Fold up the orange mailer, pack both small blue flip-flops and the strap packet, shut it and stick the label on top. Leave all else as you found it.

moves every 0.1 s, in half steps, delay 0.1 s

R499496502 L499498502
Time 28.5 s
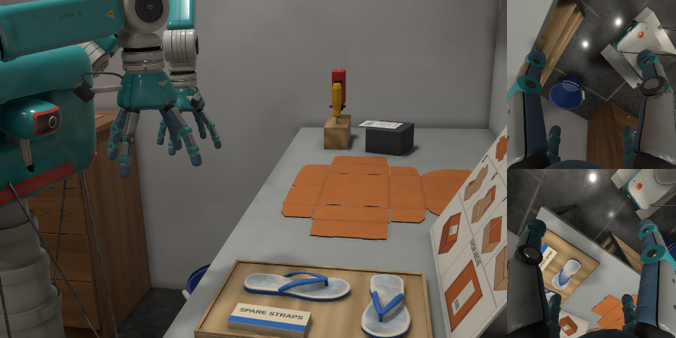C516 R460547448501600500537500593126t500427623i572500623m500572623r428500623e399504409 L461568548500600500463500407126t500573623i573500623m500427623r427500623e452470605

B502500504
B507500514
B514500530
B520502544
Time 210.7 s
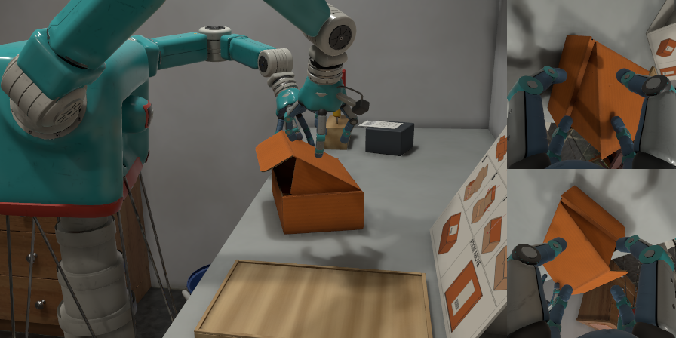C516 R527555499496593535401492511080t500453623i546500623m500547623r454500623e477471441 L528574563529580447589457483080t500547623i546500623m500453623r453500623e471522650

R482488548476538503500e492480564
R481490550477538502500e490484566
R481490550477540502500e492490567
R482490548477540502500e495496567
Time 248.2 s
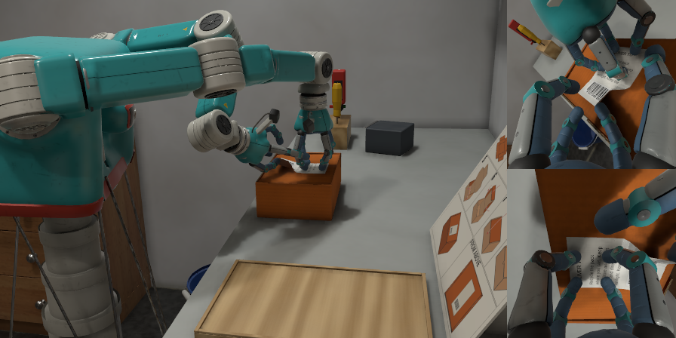C516 R530583545501600502447499585038t500474623i526500623m500526623r474500623e482521490 L510575542561542568576493436090t500580620i527500622m500476623r485500623e480513566

Ri501500501 Lr504500497
Rr499500501 Lr505500497
Rt500498501 Lt500487503i499500501m500497500r501500500
Lt500480503r499500500
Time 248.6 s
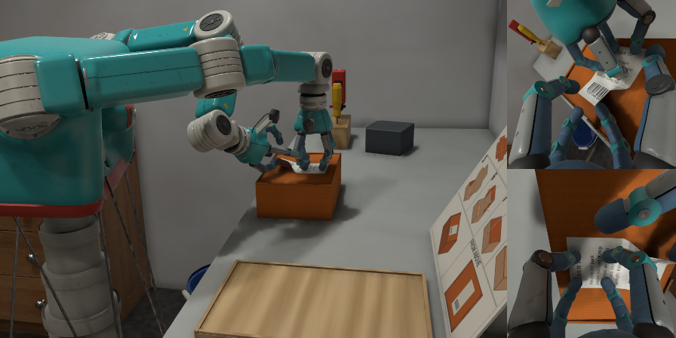C516 R530583545501600502447499585039t500474622i526500623m500526623r474500623e482521490 L510575542561542568576493436090t500580620i527500622m500476623r485500623e480513566

Rm500501501 Lt500479502
Ri502500501 Lt500479501
Lt500481500
Rt500498502 Lt500483500
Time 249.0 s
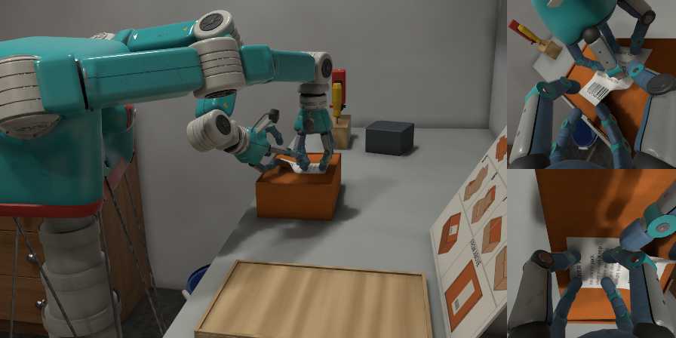C516 R530583545501600502447499585039t500474622i526500623m500526623r474500623e482521490 L510575542561542568576493436070t500557623i527500623m500474623r484500623e480513566

Lt500487500
Rt500497502 Lt500488500
Rr498500501 Lt500496499i494500498m500507498r507500497
Lt500495499i490500497m500511496r511500495
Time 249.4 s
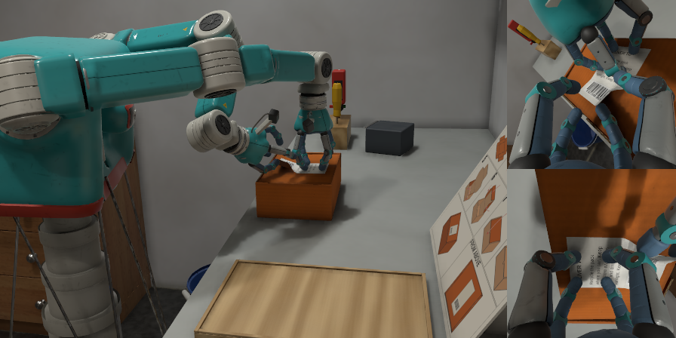C516 R530583545501600501447499585039t500474623i526500623m500527623r474500623e482521490 L510575542561542567576493435055t500542624i527500623m500473623r483500623e480513566

Ri503500501m500501500 Lt500494498i489500496m500511496r510500495
Lt500493499i491500497m500508497r498500497
Lt500497501i508500503m500491503r482500504
Rt500496502 Lt500493502
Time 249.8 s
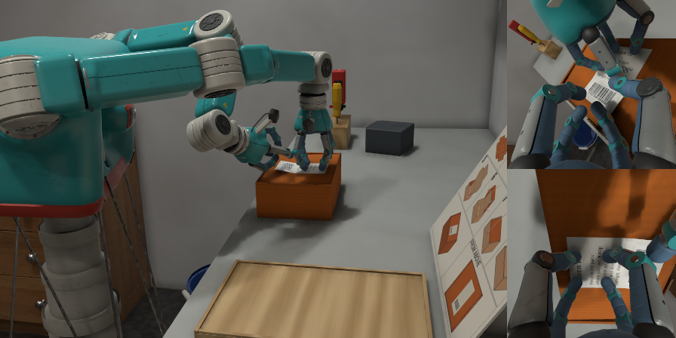C516 R530583545501600501447500585039t500474623i526500623m500527623r474500623e482521490 L510575542561542568576493436037t500534622i516500619m500484619r492500619e480512566

Rm500499500 Lt500493499i497500499m500503499r499500500
Lt500501500i505500501m500495501r493500501
Lt500498500
Rt500495501
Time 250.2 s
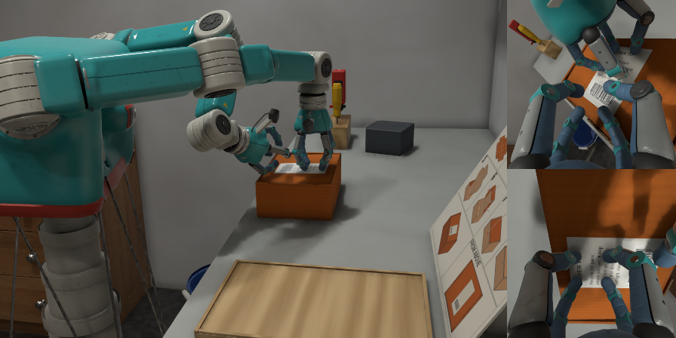C516 R530583545501600501447500585039t500474623i526500623m500527623r474500623e482521490 L510575542561542568576493436035t500528622i520500621m500480621r481500621e480512566

hold
Rr497500501
Rm500501500
Rt500494502
hold
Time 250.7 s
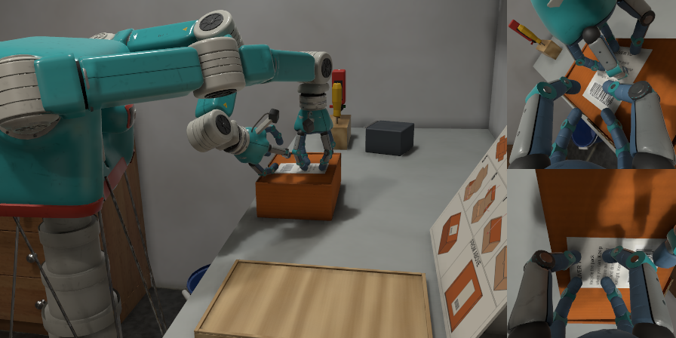C516 R530583545501600501447499585039t500474623i526500623m500527623r474500623e482521490 L510575542561542568576493436040t500527623i527500623m500473623r473500623e480512566

L497498500
Ri503500501r497500502 L494498500
L493498499
L493498499
Rt500494502 L492498501
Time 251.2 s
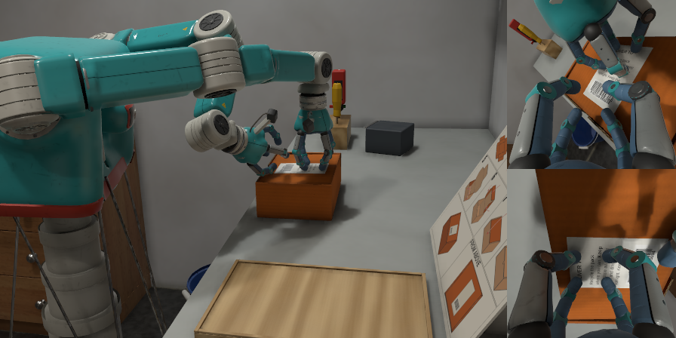C516 R530583545501600502447499585039t500474623i527500623m500527623r474500623e482521490 L508575542561542568576493436040t500527623i527500623m500473623r473500623e480512566

hold
Rt500493502 L499498502
hold
hold
R497514500r496500502
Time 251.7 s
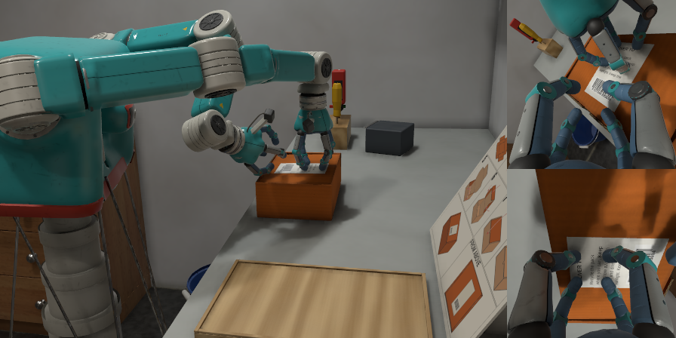C516 R530583545501600502447499585040t500474623i527500623m500527623r474500623e482521490 L507575542561542568576493436040t500527623i527500623m500473623r473500623e480512566

hold
Ri503500500r495500501
L501500498
hold
R498514499
hold
Ri500500501
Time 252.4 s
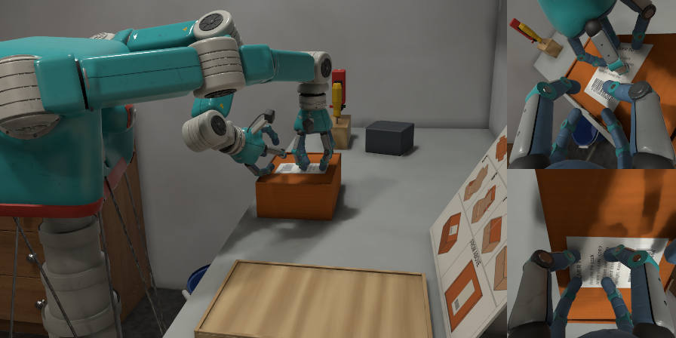C516 R530583545501600501447500585040t500473623i529500623m500527623r473500623e482521490 L507575542561542568576493436040t500527623i527500623m500473623r473500623e480513566

L497494503t500506500i506500500m500494500r494500500
L488476511t500514500i515500500m500485500r485500500
R498506499i499500501 L480462523499506502500t500519500i519500500m500481500r481500500e497450519
R498486499 L480464544498516509500e494422537
R498468496i499500500 L482468566498524514500e496420565
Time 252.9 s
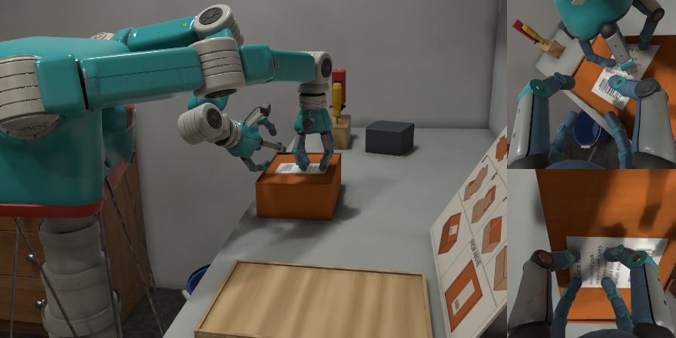C516 R530583545501600501447500585040t500473623i529500623m500527623r473500623e482521490 L506572543561542567576493435057t500536623i534500623m500465623r465500623e479507568

R495472485t500501500i499500499r501500500 L483470578497528516500
R490492478t500505499i499500499r503500499 L486472580494528516500
R495510485t500505498 L498476588495526514500
R498518496 L509478596495522512500
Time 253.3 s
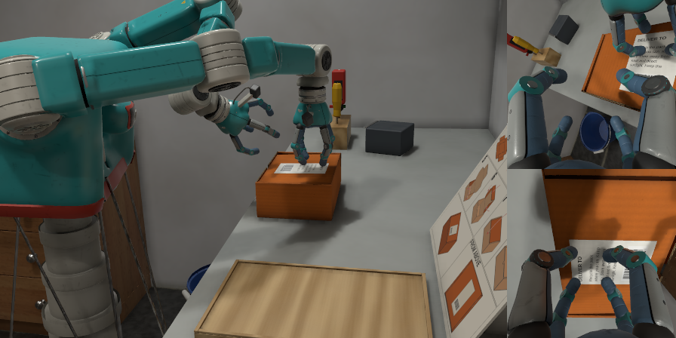C516 R529579543501600502447499585045t500469625i527500623m500527623r470500624e484517485 L502566558568550553562498422079t500547623i546500623m500454623r454500623e479492587

R497522500t500502499 L517480599494518510500
R497520500r501500500 L521482598494514510500
R497510500 L528482596495512509500
R497504500 L537482598498510506500
